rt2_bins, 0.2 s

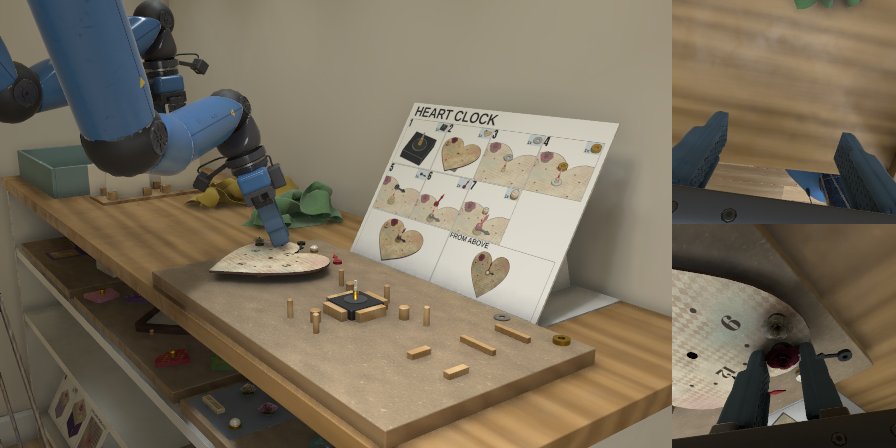R 561 -95 57, 23 -27 -94, 75 66 0, 29. L 601 213 191, 7 -5 -100, -35 -94 3, 94. Base. Camera -329 -886 384, 77 58 -25, 60 -80 -1

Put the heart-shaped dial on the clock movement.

0 128 127 132 128 128 128 198 128 128 128 128 128 128 0 128 128 128
